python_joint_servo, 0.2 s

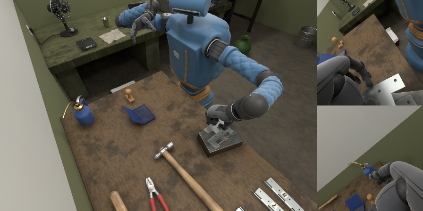R joints 105 31 -48 143 -124 95 -23, 434 -11 263, 31 91 -27, 92 -36 -18, 96, tips 17 -13 122, 29 106 123, 6 107 125, -18 107 121. L joints 137 81 -105 72 122 -106 -79, 445 554 93, -1 9 -100, -18 98 9, 10, tips 17 -27 108, 25 -63 109, 6 -45 64, -13 -42 57. Torso joints 214. Camera 842 752 675, -34 -55 -76, -82 57 -4
right.servo_j([1.832, 0.542, -0.840, 2.494, -2.163, 1.658, -0.408])
right.gripper.move(0.096)
right.move_thumb(0.017, -0.013, 0.122)
right.move_index(0.029, 0.106, 0.123)
right.move_middle(0.006, 0.107, 0.125)
right.move_ring(-0.018, 0.107, 0.121)
left.servo_j([2.398, 1.412, -1.833, 1.257, 2.137, -1.853, -1.374])
left.gripper.move(0.010)
left.move_thumb(0.017, -0.027, 0.108)
left.move_index(0.025, -0.063, 0.109)
left.move_middle(0.006, -0.045, 0.064)
left.move_ring(-0.013, -0.042, 0.057)
torso.move(0.214)

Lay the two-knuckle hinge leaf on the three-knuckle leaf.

left.servo_j([2.371, 1.400, -1.825, 1.158, 2.097, -1.856, -1.446])
left.gripper.move(0.000)
left.move_thumb(0.018, -0.035, 0.105)
left.move_index(0.024, -0.054, 0.105)
